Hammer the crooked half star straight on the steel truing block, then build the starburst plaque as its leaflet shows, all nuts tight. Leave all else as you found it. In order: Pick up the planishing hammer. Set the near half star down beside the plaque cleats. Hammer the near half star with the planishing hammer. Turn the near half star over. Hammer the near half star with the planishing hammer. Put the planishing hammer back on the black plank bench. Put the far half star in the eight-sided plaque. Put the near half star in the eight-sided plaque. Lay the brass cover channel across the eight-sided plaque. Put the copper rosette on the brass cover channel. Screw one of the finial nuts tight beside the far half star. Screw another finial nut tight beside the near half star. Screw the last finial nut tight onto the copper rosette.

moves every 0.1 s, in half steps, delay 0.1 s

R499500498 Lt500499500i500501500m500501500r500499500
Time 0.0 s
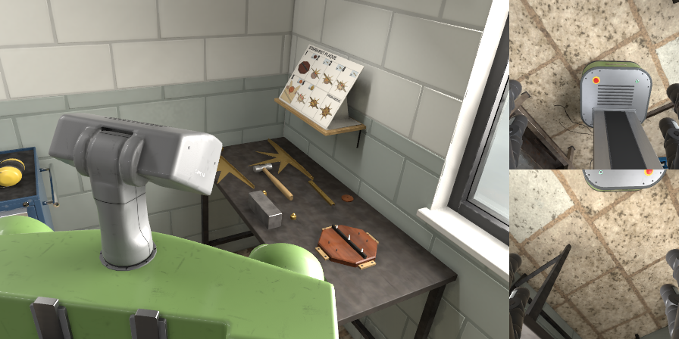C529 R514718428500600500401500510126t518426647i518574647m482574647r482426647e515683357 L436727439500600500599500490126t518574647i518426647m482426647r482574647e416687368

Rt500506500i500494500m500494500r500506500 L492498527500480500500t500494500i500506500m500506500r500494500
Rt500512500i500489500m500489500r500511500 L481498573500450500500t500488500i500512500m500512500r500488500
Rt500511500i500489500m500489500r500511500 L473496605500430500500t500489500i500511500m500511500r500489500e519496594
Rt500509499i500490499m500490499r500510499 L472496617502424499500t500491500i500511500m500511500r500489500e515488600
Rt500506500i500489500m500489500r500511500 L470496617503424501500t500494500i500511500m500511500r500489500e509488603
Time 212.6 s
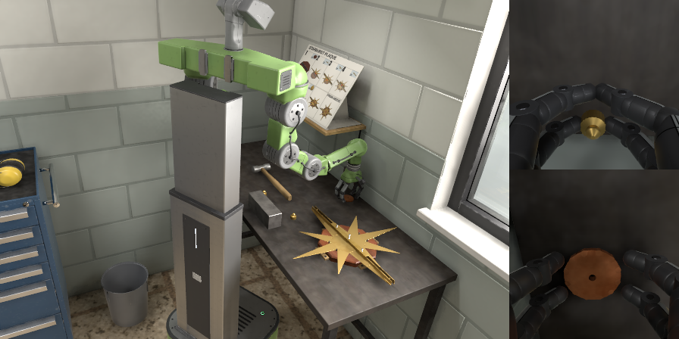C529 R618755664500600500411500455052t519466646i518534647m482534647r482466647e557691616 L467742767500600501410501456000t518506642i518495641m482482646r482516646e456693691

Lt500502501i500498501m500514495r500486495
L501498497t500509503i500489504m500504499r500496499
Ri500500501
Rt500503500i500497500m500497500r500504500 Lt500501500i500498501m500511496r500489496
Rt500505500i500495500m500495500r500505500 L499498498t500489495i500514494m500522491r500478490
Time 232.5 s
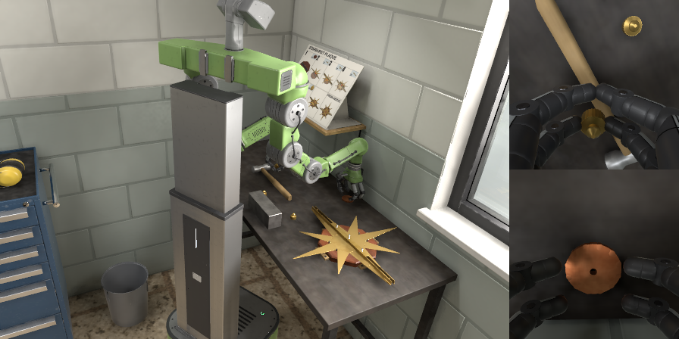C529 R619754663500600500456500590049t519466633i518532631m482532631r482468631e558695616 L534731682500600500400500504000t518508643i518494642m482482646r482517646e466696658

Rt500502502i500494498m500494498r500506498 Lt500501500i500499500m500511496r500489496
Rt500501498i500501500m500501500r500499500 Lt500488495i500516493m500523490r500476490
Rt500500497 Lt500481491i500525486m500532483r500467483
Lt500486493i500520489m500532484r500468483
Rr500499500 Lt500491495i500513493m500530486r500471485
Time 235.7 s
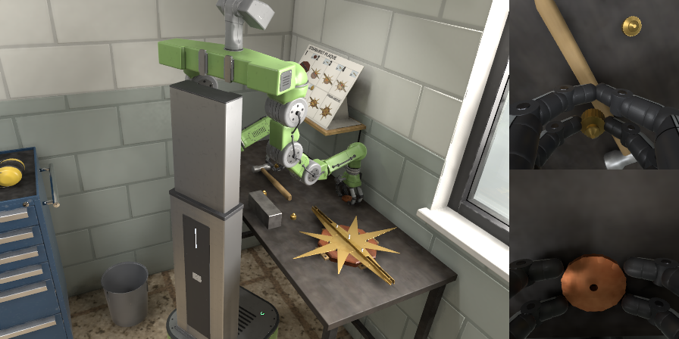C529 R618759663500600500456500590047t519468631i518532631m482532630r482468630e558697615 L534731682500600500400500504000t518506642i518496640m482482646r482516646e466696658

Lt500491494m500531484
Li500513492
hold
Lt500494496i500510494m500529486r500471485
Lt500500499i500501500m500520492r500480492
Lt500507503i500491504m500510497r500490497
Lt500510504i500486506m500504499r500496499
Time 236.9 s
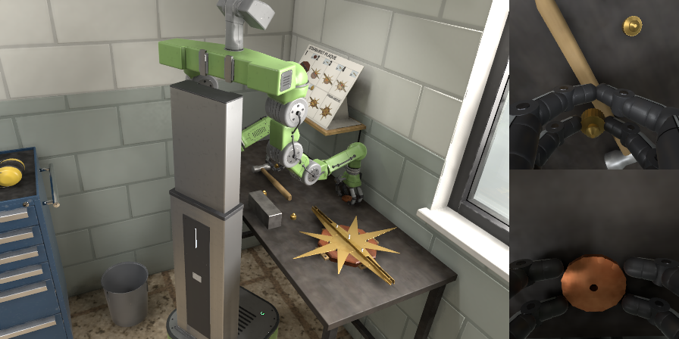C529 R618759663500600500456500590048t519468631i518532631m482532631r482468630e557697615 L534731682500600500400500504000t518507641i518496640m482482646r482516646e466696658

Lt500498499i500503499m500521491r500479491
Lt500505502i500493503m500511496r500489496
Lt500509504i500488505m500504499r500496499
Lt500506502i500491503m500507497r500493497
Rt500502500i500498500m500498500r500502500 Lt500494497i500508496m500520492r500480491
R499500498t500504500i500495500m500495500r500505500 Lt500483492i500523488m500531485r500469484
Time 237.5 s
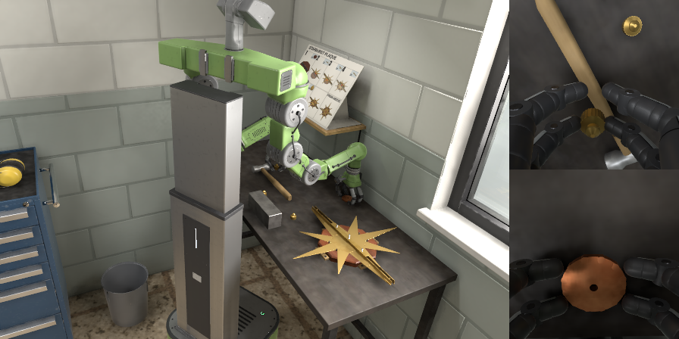C529 R618759663500600500456500590048t519468631i518532631m482532631r482468630e557697615 L534731682500600500400500504012t518514644i518486644m482481646r482517647e466696658

Lt500484492i500523488m500532483r500468483
R497502499t500506500i500495500m500495500r500505500 Lt500492496i500512494m500529486r500471486
Ri500501500m500500501r500500501 Lt500499500i500502500m500520492r500481492
Rt500501499i500497499m500497499r500503499 Lt500506503i500493504m500510497r500490497
R497502499t500503498i500493497m500493497r500506497 Lt500509503i500488505m500504499r500496499
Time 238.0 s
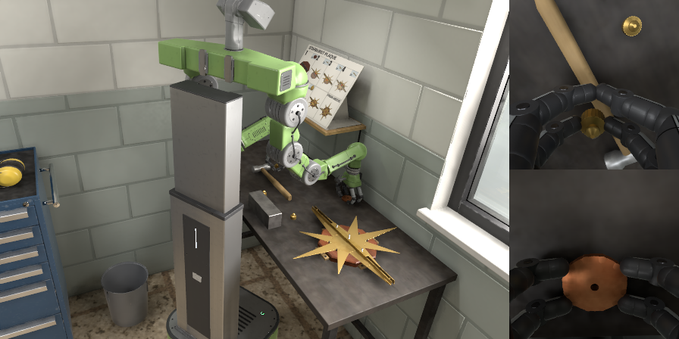C529 R618759663500600500456500590040t519473631i518529631m482528631r482472631e557697615 L534731682500600500400500504000t518508642i518495641m482482646r482516646e466696658

Rt500505497i500489496m500490496r500509496 Lt500505501i500493502m500508497r500492497
Rt500505498i500491497m500491497r500508497 Lt500492496i500510495m500521491r500479491
Ri500492498m500492498r500508498 Lt500482492i500524487m500532484r500468484
Lm500532484r500468483
R497496499 Lt500492496i500512494m500529486r500471485
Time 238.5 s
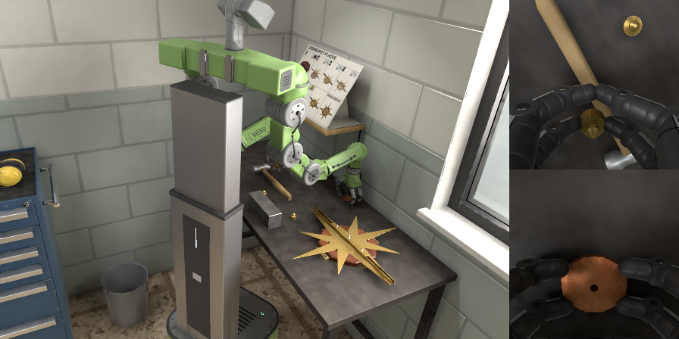C529 R618760663500600500456500590038t519473630i518527630m482527630r482473630e557697615 L534731682500600500400500504000t518506642i518496640m482482646r482516646e466696658

R497492499 Lt500499499i500503499m500520492r500481491
R498490501 Lt500506502i500493503m500510497r500490496
R500486500 Lt500509504i500488505m500504499r500496499
R498484501 Lt500507503
R497486499 Lt500497499i500504498m500515494r500485494
R497490499 Lt500485493i500520490m500527488r500473487
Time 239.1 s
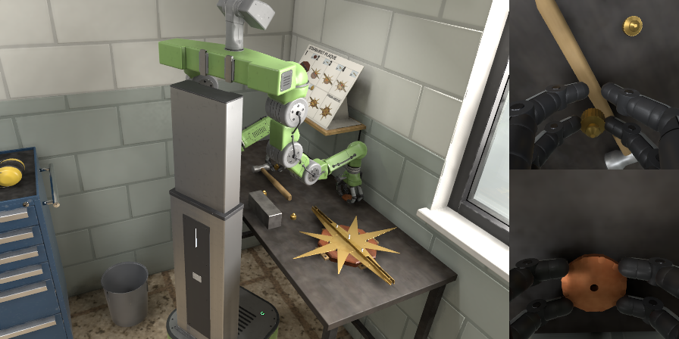C529 R618758663500600500456500590038t519473630i518527630m482527630r482473630e557696615 L534731682500600500400500504010t518514645i518487644m482481647r482517647e466696658

Lt500482491i500526486m500532484r500468483
Lt500488494i500517491
Lt500495498i500508497m500524490r500476489
R498496501 Lt500502501i500498502m500515495r500485495
Lt500509504i500489505m500504499r500495499
Lt500508503i500489504r500496499
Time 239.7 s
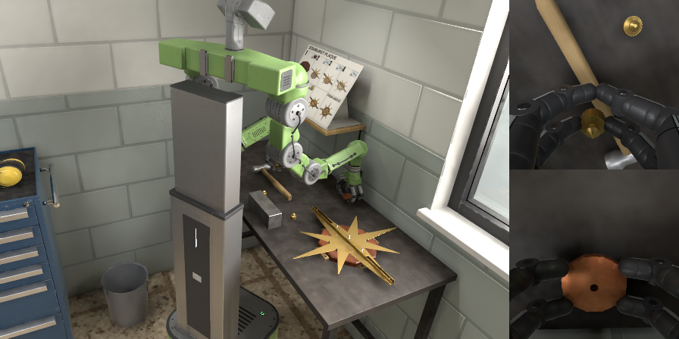C529 R618757663500600500456500590038t519473630i518527630m482527630r482473630e557696615 L534731682500600500400500504000t518509643i518494642m482482646r482517647e466696658

Lr500495498
Lt500501500i500497500
Lt500499500
Lt500495498i500506498m500510496r500489496
Lt500487495i500518493m500522491r500478491
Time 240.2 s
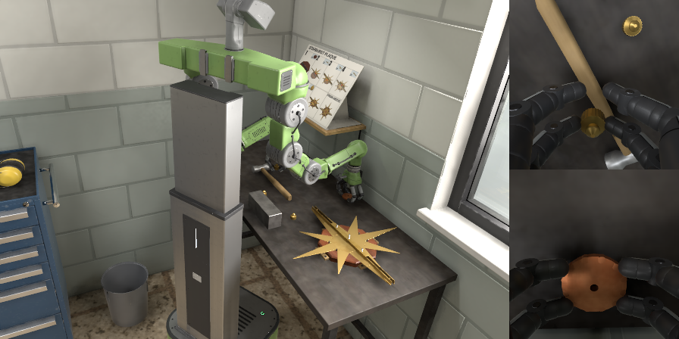C529 R618757663500600500456500590038t519473630i518527630m482527630r482473630e557696615 L534731682500600500400500504014t518515645i518485645m482481647r482517647e466696658

Lt500481491i500527486m500532483r500468483
Lt500486493i500520489m500532484
Lt500492496i500512493m500528487r500472486
Lt500499499i500503499m500519493r500481492
Lt500506502i500493503m500509498r500491497
Lt500509503i500489504m500504499r500496499
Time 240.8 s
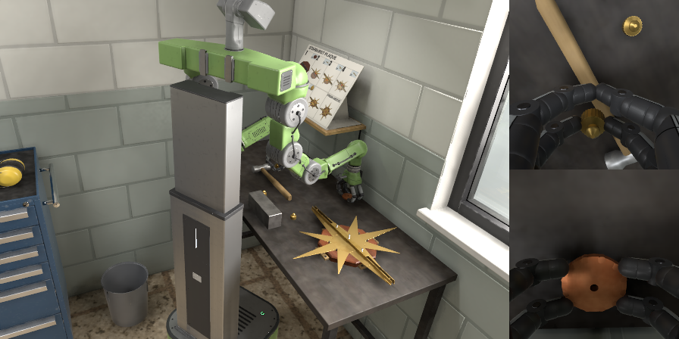C529 R618757663500600500456500590038t519473630i518527630m482527630r482473630e557696615 L534731682500600500400500504000t518507643i518495642m482482646r482516646e466696658

Lt500507502
Lt500495498i500506497m500517493r500484493
Lt500484493i500521490m500528487r500473487
Lt500482491i500525486m500532483r500468483
Lt500489494i500516491m500532484
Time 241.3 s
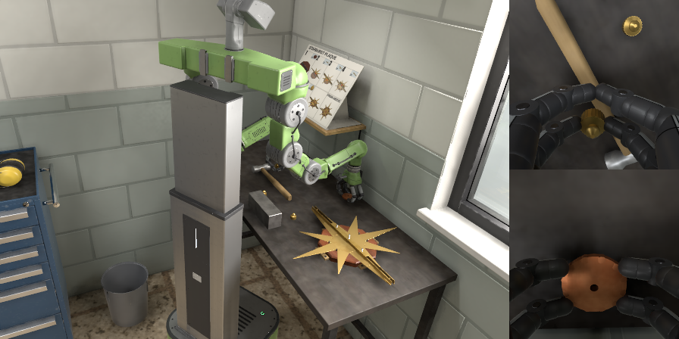C529 R618757663500600500456500590038t519473630i518527630m482527630r482473630e557696615 L534731682500600500400500504000t518506642i518495641m482482646r482516646e466696658

Lt500496498i500507497m500523490r500477490
Lt500503501i500497501m500514495r500486495
Lt500509503i500488504m500504499r500496499
Lt500508503i500489504
Lt500501501i500497502m500510497r500490497
Lt500489496i500515494m500522491r500478491
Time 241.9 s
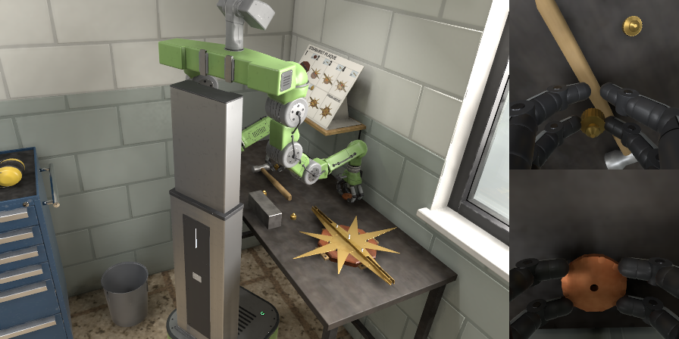C529 R618757663500600500456500590038t519473630i518527630m482527630r482473630e557696615 L534731682500600500400500504011t518514645i518487644m482481647r482517647e466696658

Lt500481491i500526486m500533483r500468483
Li500521488
Lt500492496i500512494m500528487r500472486
Lt500499499i500502499m500519492r500481492
Lt500506502i500493503m500509497r500491497
Lt500509503i500489504m500504499r500496499
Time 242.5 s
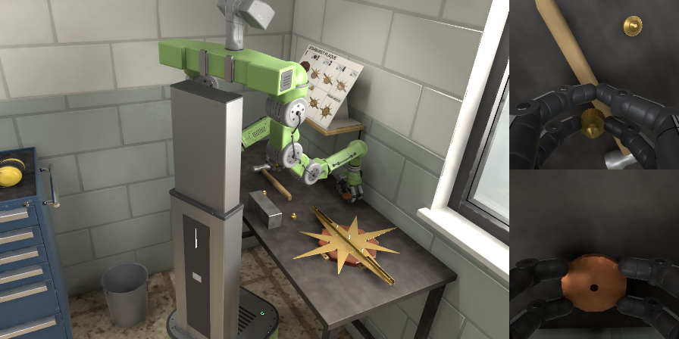C529 R618757663500600500456500590038t519473630i518527630m482527630r482473630e557696615 L534731682500600500400500504000t518507642i518495641m482482646r482516646e466696658

hold
R498492496 Lt500498499i500502499m500513495r500487495
R501482491 Lt500487495i500516493m500524490r500477490
R504472485 Lt500481491i500525487m500532484r500468483
R505470481 Lt500487494i500519490
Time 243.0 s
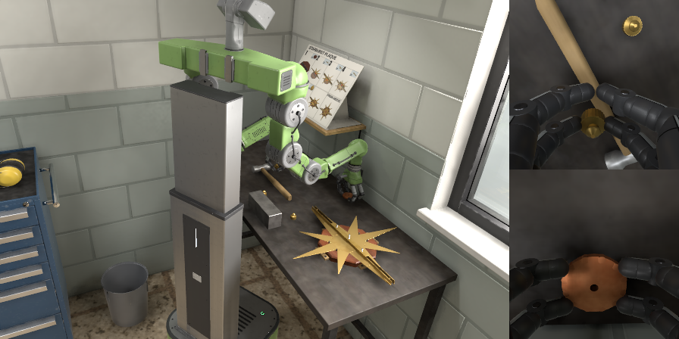C529 R619755662500600500456500590038t519473630i518527630m482527630r482473630e557696615 L534731682500600500400500504000t518507642i518495641m482482646r482517646e466696658

R506466473 Lt500495498i500508496m500523490r500476489
R507462466 Lt500502501i500498501m500513495r500486495
R508458462 Lt500509503i500489505m500504499r500496499
R509458459 Li500489504
R510458457 Lt500502501i500497501m500510497r500490497
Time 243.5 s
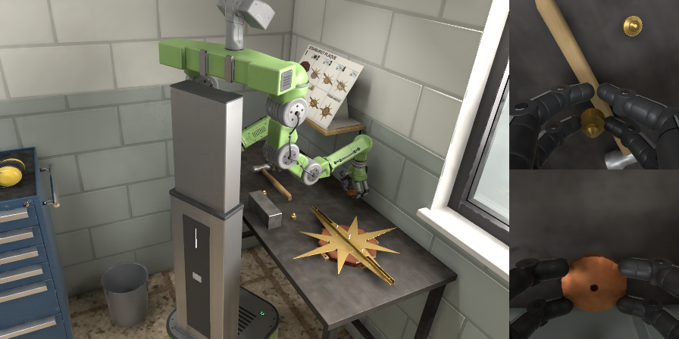C529 R621745654500600501456500590038t519473630i518527630m482527630r482473630e557694612 L534731682500600500400500504007t518512644i518490644m482481646r482517647e466696658

R510458457 Lt500489496i500514493m500522491r500478490
R507466466 Lt500481491i500526486m500533484r500468483
R502482484 Lr500468483
Lt500492495i500512494m500528486r500472486
Lt500499499i500502499m500518492r500481492
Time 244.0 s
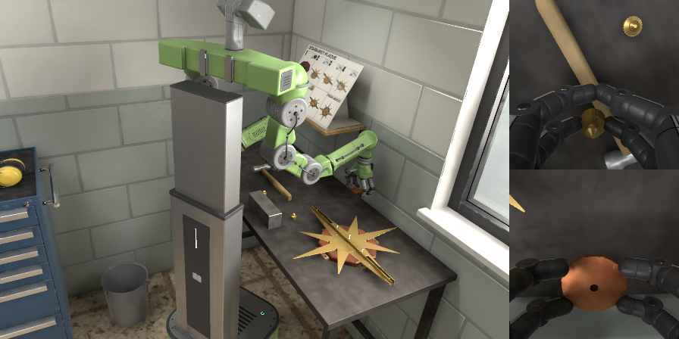C529 R623738646500600501456500590038t519473630i518527630m482527630r482473630e557692609 L534731682500600500400500504000t518506642i518496640m482483646r482516646e466696658

Lt500506502i500492503m500508497r500491497
Lt500508503i500488505m500504499r500496499 B500500498
Lt500504502i500493503m500509497r500492497 B500501492
Lt500492497i500510495m500521491r500479491 B499502483
Lt500483492i500524487m500532484r500469484 B499503473
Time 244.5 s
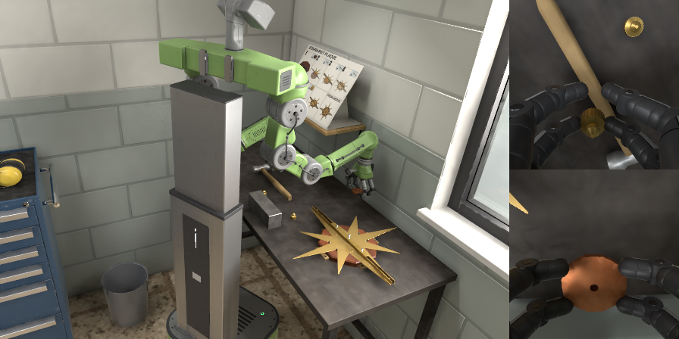C529 R624738645500600500456500590038t519473630i518527630m482527630r482473630e557692609 L535731682500600500400500505011t518513645i518487645m482481647r482517647e466696658

Lt500485492i500522488m500532484r500468483 B499503463
Lt500492496i500512494m500529486r500471486 B499504454
Lt500498499i500503499m500519492r500480492 B498505446
Lt500505502i500493504m500510497r500490497 B498507439
Lt500509503i500488505m500504499r500496499 B498507433
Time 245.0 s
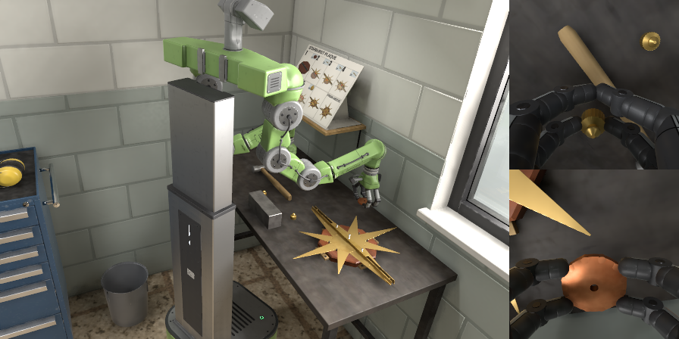C529 R626738622500600500472500596038t519473630i518527630m482527630r482473630e555692598 L544731672500600500402500522000t518507642i518495641m482482646r482517646e472696660

B498507427
Lt500497499i500504498m500515495r500485494 B498508422
Lt500485494i500520490m500527488r500473487 B498508419
Lt500482491i500525486m500532483r500468483 B498508416
Li500517490 B498508416
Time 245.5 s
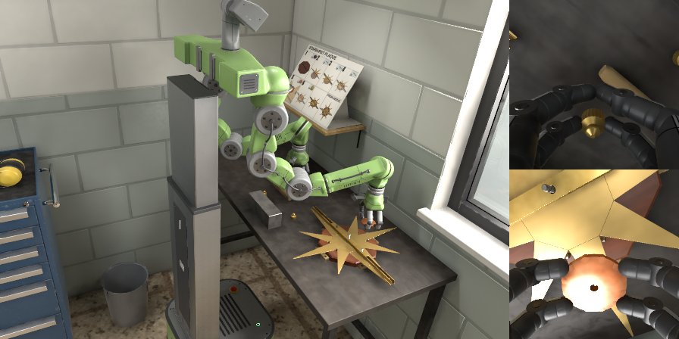C529 R620738583500600500499500600038t519473630i518527630m482527630r482473630e546692580 L555731654500600500412500548000t518507642i518495641m482482646r482517646e482696662

Lt500495497i500508496m500524489r500475488 B497509416
Lt500502501i500498501m500514495r500485494 B497509418
Lt500509504i500489505m500504499r500495499 B498508421
Lt500508503i500489505 B498507424
Lt500503501i500496502m500509497r500491497 B498507428
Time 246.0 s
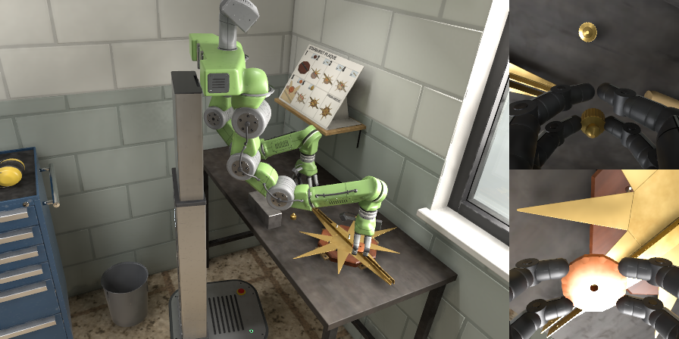C529 R602738545500600500529500596038t519473630i518527630m482527630r482473630e531692564 L561731632500600500430500571007t518512645i518490644m482481647r482517647e494696661

Lt500490495i500513494m500521491r500479490 B498507435
Lt500481491i500525486m500532484r500468483 B499506443
Lm500532484r500468483 B499505451
Lt500491496i500513493m500529486r500471486 B499504458
Lt500499499i500503499m500520492r500481492 B499503467
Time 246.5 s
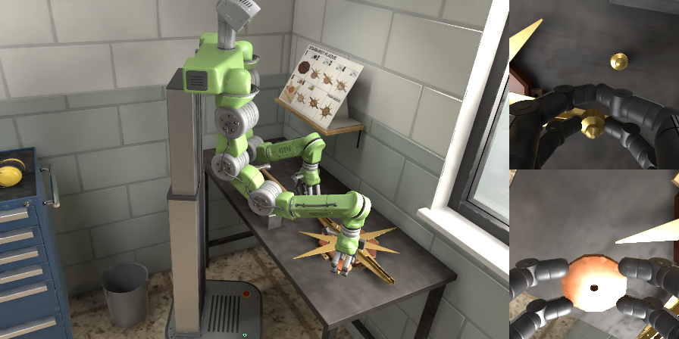C529 R583738521500600500549500587038t519473630i518527630m482527630r482473630e517692555 L562731615500600500447500585000t518506642i518496641m482482646r482516646e503696657

Lt500506502i500494503m500510497r500490497 B499502477
Lt500509503i500488504m500504499r500496499 B499501487
Li500490504
Lt500497499i500504498m500515494r500485494
Lt500485494i500520491m500527488r500473488
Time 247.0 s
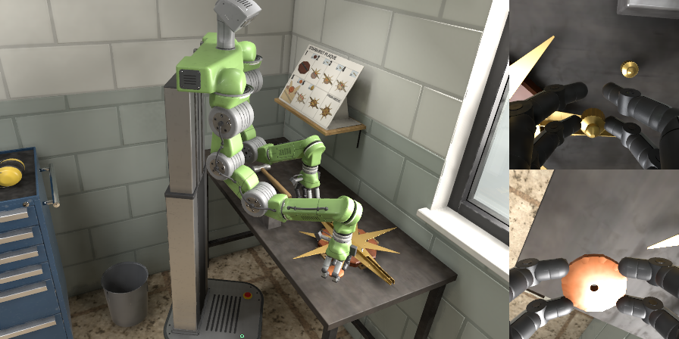C529 R577738515500600500554500584038t519473630i518527630m482527630r482473630e511692552 L561731610500600500452500588013t518515645i518486645m482481647r482517647e505696656

Lt500482491i500525486m500532483r500468483
Lt500488494i500517491m500532484
Lt500495497i500508496m500524489r500476488
Lt500502501i500498502m500515495r500485495
Lt500508503i500488505m500505499r500496499
Lt500508503m500504499
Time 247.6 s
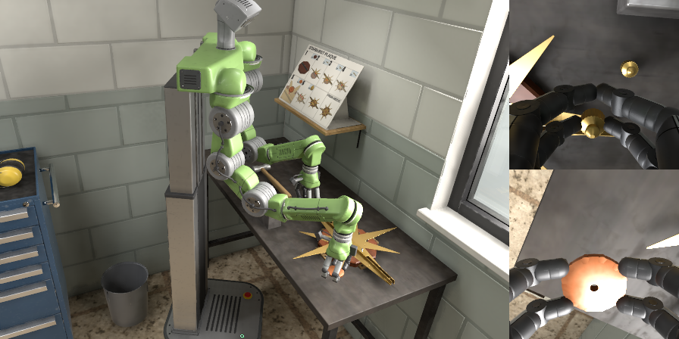C529 R577738515500600500554500584038t519473630i518527630m482527630r482473630e511692552 L561731610500600500452500588000t518509643i518494642m482482646r482517646e505696656

Lt500503501i500496501m500509497r500491497
Lt500490496i500513494m500521491r500479491
Lt500481491i500525486m500532484r500468483
Li500522488m500532484r500468483
Lt500490495i500515492
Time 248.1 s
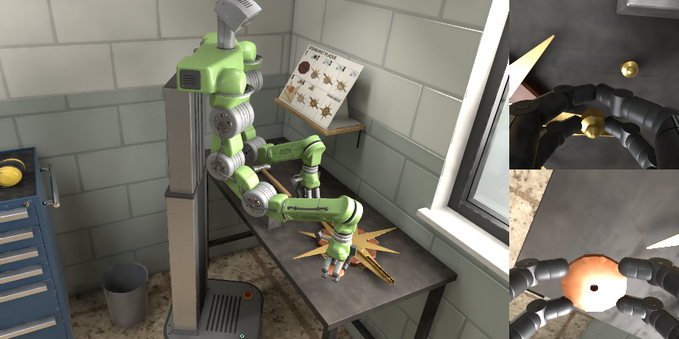C529 R577738515500600500554500584038t519473630i518527630m482527630r482473630e511692552 L561731610500600500452500588000t518506642i518496640m482482646r482516646e505696656

Li500514492
Lt500491494
Li500513492
Lt500492494
Lt500492495i500512492
Lt500492495i500511493
Lt500493495
Li500510493
Lt500498498i500504497m500525488r500475488
Lt500504502i500495503m500516494r500484494
Lt500511504i500486506m500505498r500494498
Lt500510504i500485506m500504499r500496499
Lt500500501i500499500m500514495r500486495
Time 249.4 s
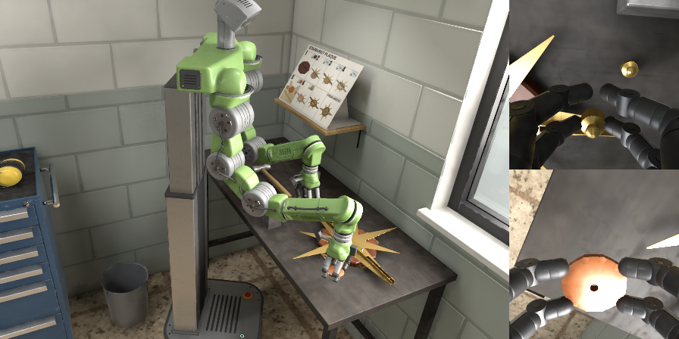C529 R577738515500600500554500584038t519473630i518527630m482527630r482473630e511692552 L561731610500600500452500588011t518515643i518488643m482481646r482517647e505696656

Lt500486495i500518492m500526489r500475488
Lt500480491i500526486m500532483r500468483
Lt500486493i500519490m500532484
Lt500495498i500507497m500525488r500475488
Lt500502501i500498502m500516494r500484494
Lt500509504i500488506m500505499r500494499
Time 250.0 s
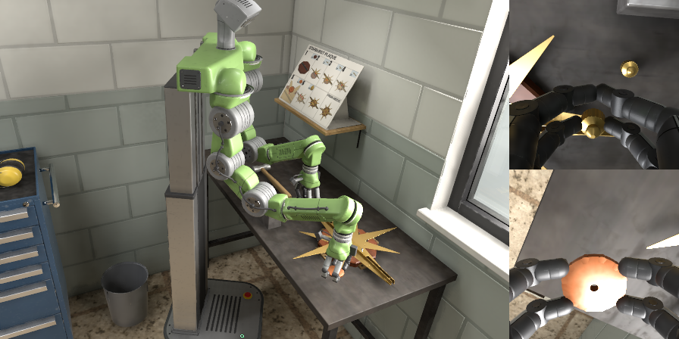C529 R577738515500600500554500584038t519473630i518527630m482527630r482473630e511692552 L561731610500600500452500588000t518507641i518495640m482482646r482516646e505696656

Lt500509504i500488505m500504499r500495499
Lt500500501i500499500m500513495r500486494
Lt500487494i500517491m500525488r500474487
Lt500481491i500525487m500532484r500468483
Lm500532484
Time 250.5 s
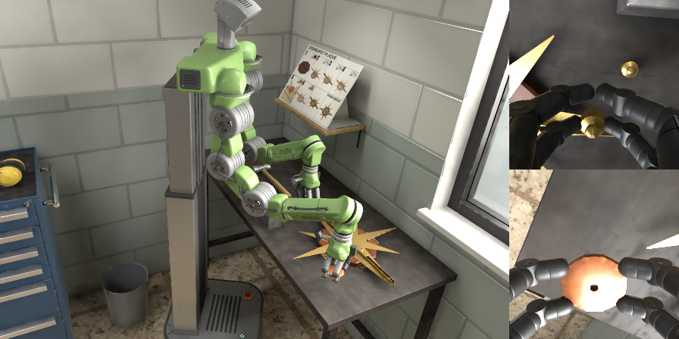C529 R577738515500600500554500584038t519473630i518527630m482527630r482473630e511692552 L561731610500600500452500588000t518507642i518495640m482482646r482516646e505696656

Lt500494498i500508497m500525489r500475489
Ri501493499m501492497r501508497 Lt500501500i500499501m500516494r500484494
Lt500508503i500489505m500506499r500495499
Lt500509503i500488505m500504499r500496499
Lt500504502i500494503m500507498r500493498
Lt500492497i500511495m500520492r500480492
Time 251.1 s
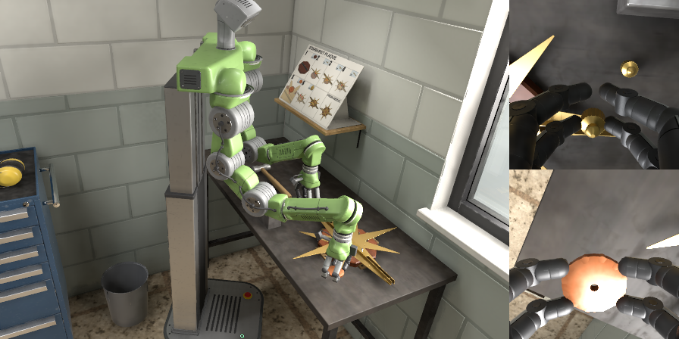C529 R577738515500600500554500584038t519473630i518527631m482527630r482473630e511692552 L561731610500600500452500588010t518513644i518488644m482481647r482517647e505696656

Lt500482492i500525487m500531485r500469484
Lt500484492i500523487m500532483r500468483
Lt500491495i500513493m500530485r500470485
Lt500498498i500504498m500521491r500479491
Lt500505502i500494503m500511496r500489496
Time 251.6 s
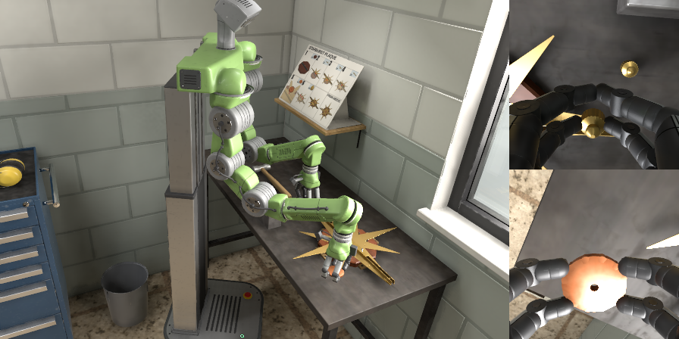C529 R577738515500600500554500584038t519473630i518527631m482527630r482473630e511692552 L561731610500600500452500588000t518507642i518496641m482483646r482516646e505696656

Lt500509504i500488505m500504499r500496499
Lt500507503i500489504
Lt500498499i500502499m500514495r500486495
Lt500486493i500518491m500526488r500474488
Ri501492498m501492497r501508498 Lt500481490i500525486m500532483r500468482
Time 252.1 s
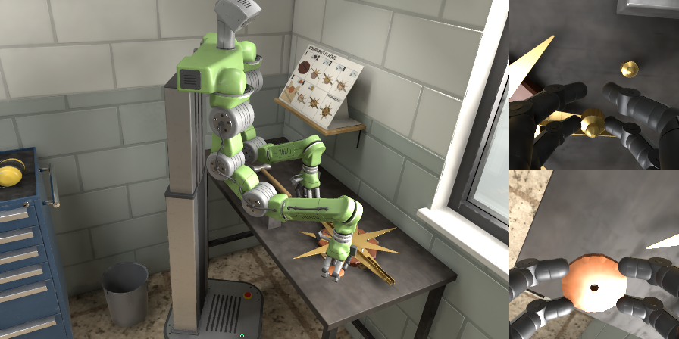C529 R577738515500600500554500584038t519473630i518527631m482527630r482473630e511692552 L561731610500600500452500588013t519515645i518486645m482481647r482517647e505696656

Lt500487494i500518490r500468483
Lt500494498i500509496m500525489r500475488
Lt500501501i500500501m500516494r500484494
Lt500508503i500490504m500506498r500495498
Lt500509503i500489504m500504499r500496499
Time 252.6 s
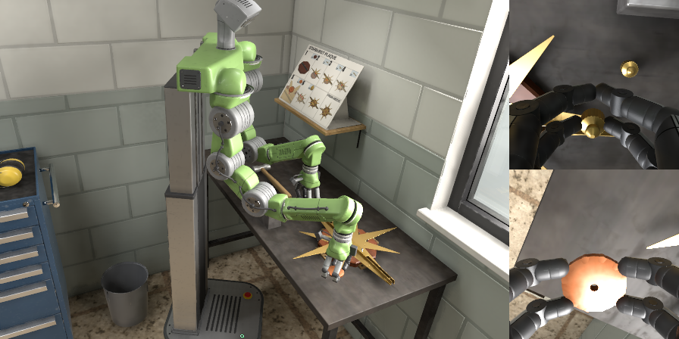C529 R577738515500600500554500584038t519473631i518527631m482527630r482473630e511692552 L561731610500600500452500588000t518507642i518495641m482482646r482516646e505696656

Lt500504501i500494502m500507497r500493497
Lt500492496i500511495m500520492r500480491
Lt500482491i500524487m500531485r500469484
R509498527500508500500 Lt500484492i500523488m500532484r500468483
R526498561500520500500 Lt500490496i500514493m500530485r500469485
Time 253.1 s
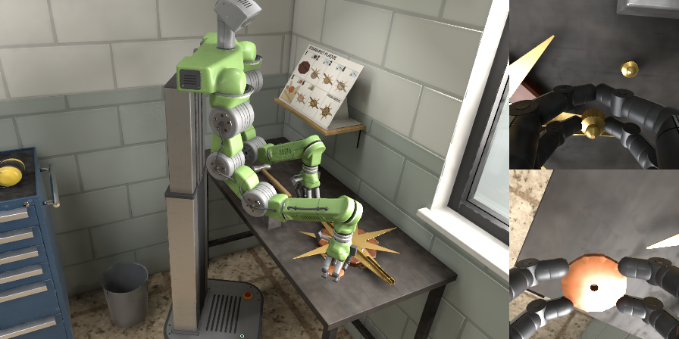C529 R577738515500600500554500584038t519473631i518527631m482527630r482473630e511692552 L561731610500600500452500588000t518507641i518495641m482482646r482516646e505696656

R538498584500528500500 Lt500497499i500505498m500521491r500478491
R542498589500530500500 Lt500504502i500495502m500512496r500488496
R540500589500530500500 Lt500509503i500488504m500504499r500496499
R540500589500530500500
R540498587501530497500i501492497m501492497r501508498 Lt500499500i500501500m500512496r500487496
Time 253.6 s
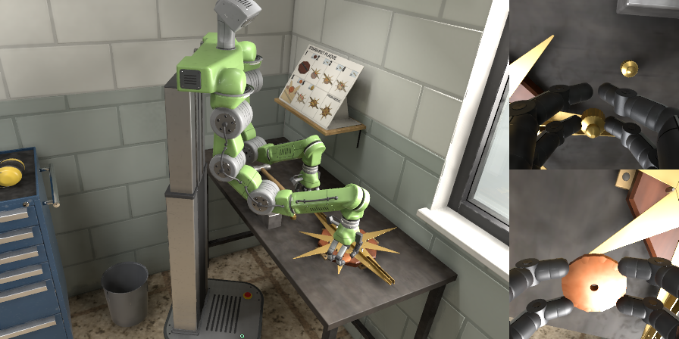C529 R588739537499600500573501568038t519473631i518527631m482527630r482473630e515693558 L561731610500600500452500588009t518513644i518488644m482481646r482517647e505696656

R539498586501530497500 Lt500487495i500517493m500524490r500475489
R538498584502530499500 Lt500482491i500526487m500532484r500468483
R537500582500528500500 Lt500487493i500519489
R533502573500522500500 Lt500493497i500510495m500526488r500474488
R528502564502518499500 Lt500501500i500501500m500517493r500484493
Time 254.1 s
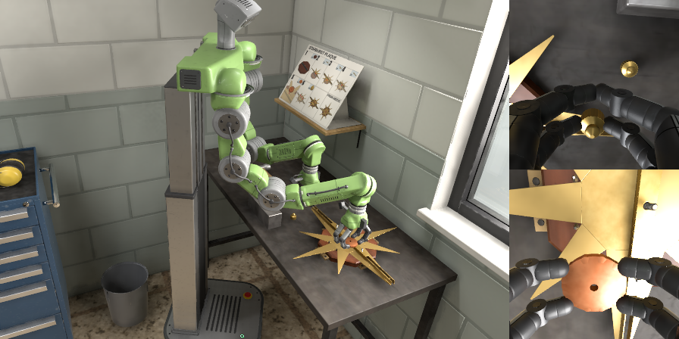C529 R598740559499600499589501546038t519473631i518527631m482527630r482473630e523693564 L561731610500600500452500588000t518506642i518496641m482482646r482516646e505696656

R524502555501514497500 Lt500507503i500491504m500507498r500494498
R524502551501512497500 Lt500508503i500489504m500505499r500496499
R516502537501508497500 Lt500505502i500492503m500506498r500494498
Lt500493497i500509496m500519493r500481493
Lt500483492i500523488m500530485r500470485
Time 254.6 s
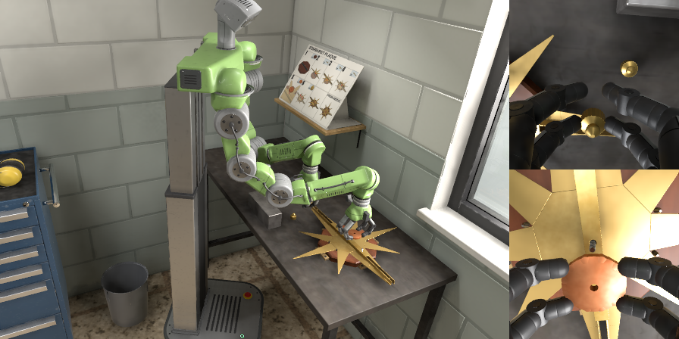C529 R604741570500600500593500537038t519473631i518527631m482527630r482473630e528692568 L561731610500600500452500588012t518514645i518486645m482481647r482517647e505696656

Lt500483491i500523487m500532483r500468483
Lt500490494i500515492m500531484r500469484
Lt500497499i500505498m500521491r500478491
Lt500504502i500495502m500512496r500488496
Lt500509504i500488505m500504499r500496499
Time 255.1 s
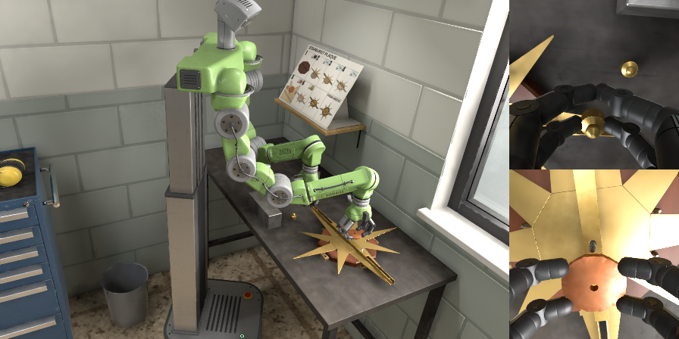C529 R604741571500600500593500537038t519473631i518527631m482527630r482473630e528693568 L561731610500600500452500588000t518507642i518495641m482482646r482517646e505696656

Lt500508502
R497498499 Lt500499499i500501500m500512496r500487495
Lt500487494i500518491m500524489r500475488
Lt500481491i500526485m500532483r500468482
Lt500487493i500519489r500469483
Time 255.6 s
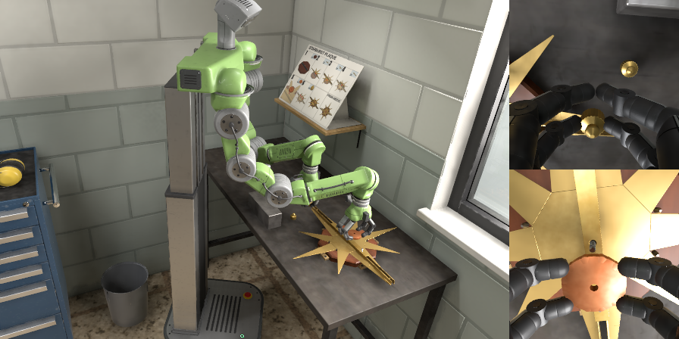C529 R604741570500600500593500537038t519473631i518527631m482527630r482473630e528693568 L561731610500600500452500588000t518507642i518495641m482482646r482516646e505696656

Lt500494498i500509496m500525489r500475489
Lt500501501i500500501m500516494r500485494
Lt500508503i500490504m500506498r500495498
Lt500508503i500489504m500504499r500496499
Lt500506502i500492503
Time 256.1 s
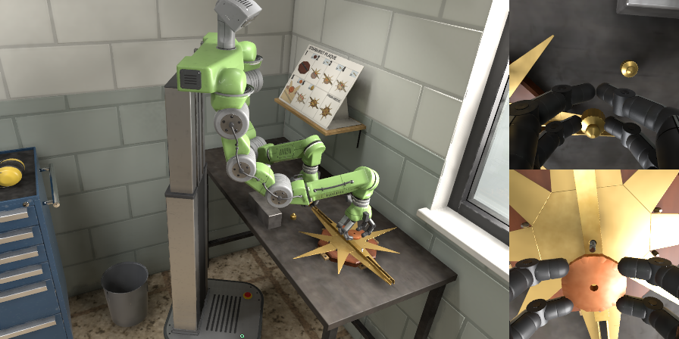C529 R604741570500600500593500537038t519473631i518527631m482527630r482473630e528693568 L561731610500600500452500588005t518511644i518490643m482482646r482517646e505696656

Lt500495498i500506498m500515495r500485495
Lt500485493i500521490m500527488r500473487
Lt500482491i500525486m500532484r500468483
Lt500488494i500517490
Lt500495498i500508496m500524489r500476489
Lt500502501i500499501m500515495r500485495
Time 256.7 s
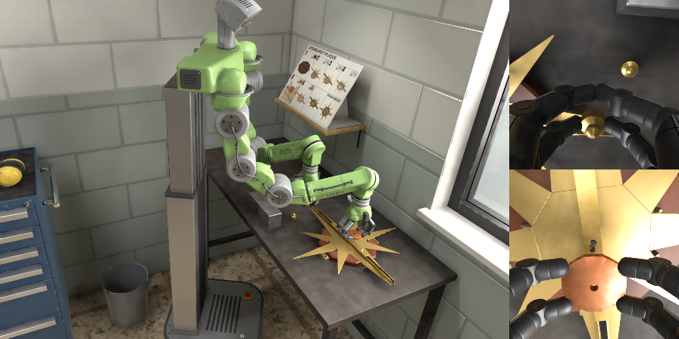C529 R604741570500600500593500537038t519473631i518527631m482527630r482473630e528693568 L561731610500600500452500588000t518506642i518496641m482482646r482516646e505696656

Lt500509503i500489504m500504499r500495499
Li500489504r500495499
Lt500503501i500496502m500509497r500491497
Lt500490496i500513494m500521491r500479491
Lt500481491i500525487m500532484r500468483
